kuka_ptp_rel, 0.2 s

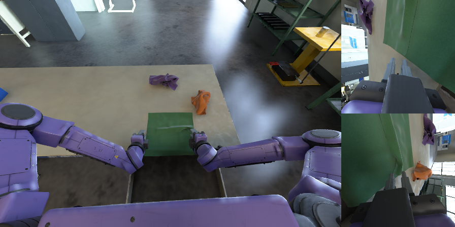R joints 69 55 64 134 -164 -87 44, 434 -140 852, 81 10 -57, 58 -2 82, 20. L joints 94 34 41 132 -148 -95 66, 442 127 853, 82 -4 -57, -57 1 -82, 20. Torso joints 770. Base. Head -3 54. Camera 123 -4 1476, 58 -3 -81, -5 -100 0

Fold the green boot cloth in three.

R: PTP_REL {A1 3.30, A2 -4.88, A3 -9.02, A4 1.61, A5 0.50, A6 -13.54, A7 11.83}
L: PTP_REL {A1 -6.15, A2 0.01, A3 0.14, A4 1.96, A5 -2.26, A6 -12.22, A7 5.73}
